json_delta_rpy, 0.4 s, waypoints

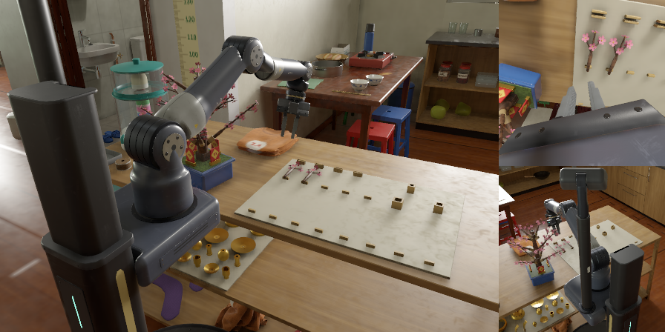R 636 -60 923, -35 2 -94, 39 -90 -17, 25. Base. Camera -544 -630 1449, 76 47 -44, 52 -86 -3

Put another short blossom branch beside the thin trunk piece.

{"arm": {"position": {"x": -4.8, "y": -19.8, "z": -88.7}, "rotation": {"roll": -0.8, "pitch": 3.4, "yaw": -22.1}}, "base": {"forward": 0.0, "left": 0.1, "turn_left": 0.0}}
